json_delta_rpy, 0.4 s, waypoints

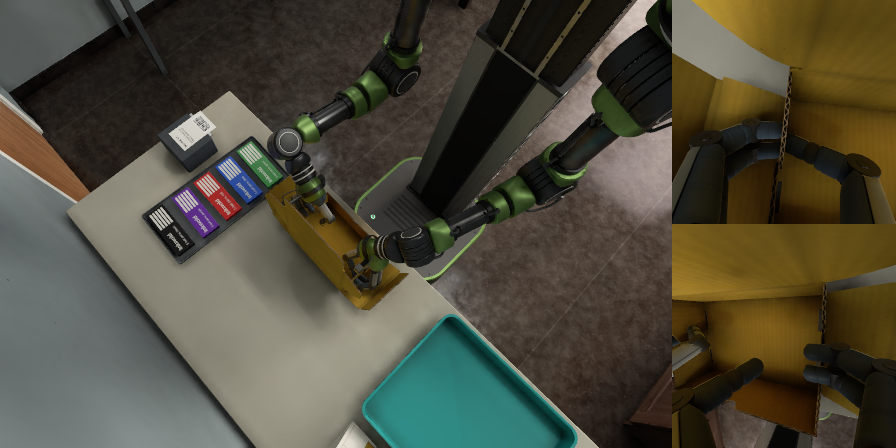R 471 -121 865, 17 31 -93, 6 -95 -31, 38, tips 0 -29 130, 12 27 130, -12 26 129. L 502 66 823, 53 3 -85, 1 -100 -3, 0, tips 0 6 127, 12 -8 129, -12 -8 130. Base. Camera 712 186 1943, -24 -23 -94, -72 69 2

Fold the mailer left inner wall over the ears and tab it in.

{"right": {"position": {"x": -1.1, "y": 0.8, "z": -7.8}, "rotation": {"roll": 0.6, "pitch": 0.1, "yaw": -0.1}, "grip": 0.34, "thumb": {"thumb_x": 0.0, "thumb_y": -0.1, "thumb_z": 0.1}, "index": {"index_x": 0.0, "index_y": 2.0, "index_z": 1.9}, "middle": {"middle_x": 0.0, "middle_y": 10.1, "middle_z": 6.0}}, "left": {"position": {"x": -1.0, "y": 0.3, "z": -3.4}, "rotation": {"roll": -0.1, "pitch": 0.8, "yaw": 0.0}, "thumb": {"thumb_x": 0.0, "thumb_y": 2.1, "thumb_z": 0.1}, "index": {"index_x": 0.0, "index_y": -1.0, "index_z": 0.0}, "middle": {"middle_x": 0.0, "middle_y": -1.0, "middle_z": 0.1}}}
